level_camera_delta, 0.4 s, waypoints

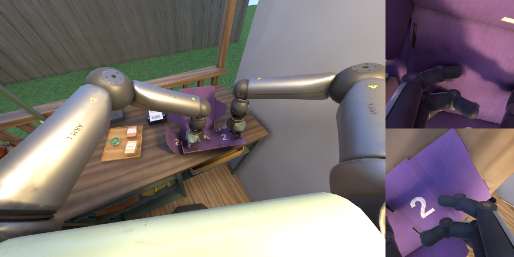R 234 617 410, 12 99 -3, 93 -13 -35, 60, tips 0 -99 130, 23 -7 135, 0 -21 98, -23 -7 134. L 4 648 372, -8 100 5, 94 5 33, 61, tips 0 101 129, 23 6 134, 0 22 98, -23 9 131. Base. Head -7 53. Camera 653, 0 80 60, 100 0 0

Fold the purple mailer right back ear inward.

R459508502499518501503t500498498i500500500m500500500r500499500 L496511497498500505483t500482513i500499503m500500501r500495505 B500500500 E499501
